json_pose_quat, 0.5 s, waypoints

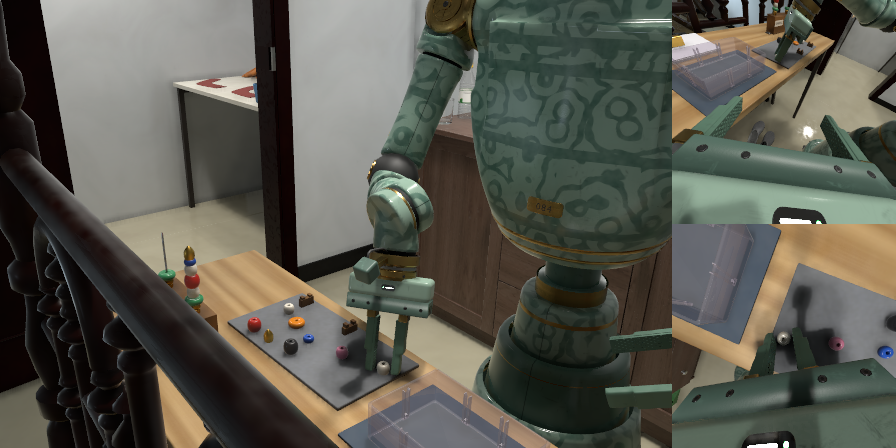R 481 -48 21, 31 15 -94, 46 -89 1, 25. L 355 212 75, 32 -87 -37, -94 -34 -2, 110. Base. Camera 1014 400 497, -66 -66 -36, -71 71 -1
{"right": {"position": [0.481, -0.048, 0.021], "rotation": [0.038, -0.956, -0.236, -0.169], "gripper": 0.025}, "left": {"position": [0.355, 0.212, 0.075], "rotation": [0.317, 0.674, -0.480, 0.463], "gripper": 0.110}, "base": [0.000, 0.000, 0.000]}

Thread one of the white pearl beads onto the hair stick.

{"right": {"position": [0.482, -0.048, 0.036], "rotation": [0.039, -0.956, -0.236, -0.170], "gripper": 0.000}, "left": {"position": [0.354, 0.212, 0.075]}}
